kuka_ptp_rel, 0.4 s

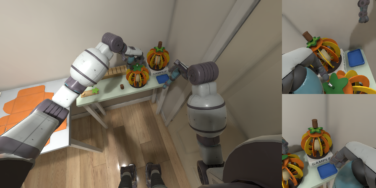R joints 10 13 1 133 15 -93 49, 537 -196 211, 12 46 -88, 88 -46 -12, 119, tips 21 -14 152, 30 130 154, 6 130 155. L joints 49 24 -43 94 52 -70 -14, 698 -9 165, 2 -3 -100, -55 83 -3, 36, tips 22 -19 153, 21 -97 155, 8 -54 92. Torso joints 554. Base. Camera 114 -4 758, 51 -3 -86, -6 -100 0

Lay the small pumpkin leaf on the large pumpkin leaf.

L: PTP_REL {A1 2.20, A2 0.60, A3 0.99, A4 2.64, A5 1.34, A6 -3.60, A7 2.05}
